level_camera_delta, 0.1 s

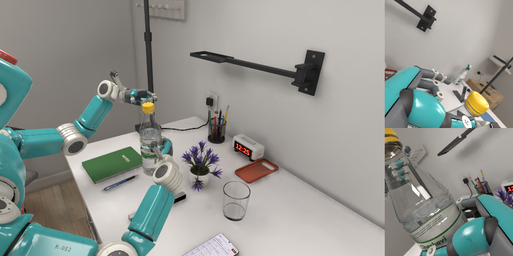R -105 358 620, -77 5 63, 63 -8 77, 51, tips 8 -1 83, 13 61 84, 2 59 83, -9 59 81, -19 58 72. L -127 250 665, 37 0 -93, -93 0 -37, 33, tips 10 -1 82, 10 -60 83, 4 -29 49, -7 -26 43, -14 -26 39. Camera 1334, 1 45 89, 100 -2 0

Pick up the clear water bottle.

R500499500500500500485t503536495i500487500m500486498r500494500l500500500 L505499481499501498496t500498500i500502500m500500500r500500500l500500500
